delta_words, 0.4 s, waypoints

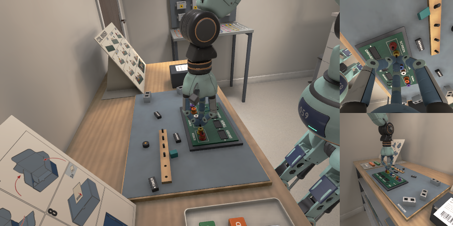R 57 342 504, 0 100 0, -70 0 71, 1, tips 0 -9 146, 7 4 146, -7 4 146. Base. Camera 417, -5 52 85, 100 9 0

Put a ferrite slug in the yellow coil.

R down 8 away 1 tipaway 0 close 1t500506497i491495494m510495495 B500500500
